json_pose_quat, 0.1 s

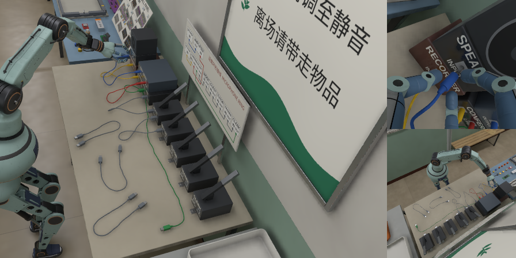R 588 483 103, 88 3 -48, 26 -86 43, 30, tips 0 -23 146, 20 11 146, -20 12 147. Base. Camera 128 -1348 1358, 34 64 -69, 93 -36 13
{"arm": {"position": [0.588, 0.483, 0.103], "rotation": [0.122, 0.828, 0.231, 0.497], "gripper": 0.030, "thumb": [0.000, -0.023, 0.146], "index": [0.020, 0.011, 0.146], "middle": [-0.020, 0.012, 0.147]}, "base": [0.000, 0.000, 0.000]}

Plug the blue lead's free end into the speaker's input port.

{"arm": {"position": [0.576, 0.483, 0.102], "rotation": [0.135, 0.808, 0.217, 0.531], "middle": [-0.020, 0.011, 0.147]}}
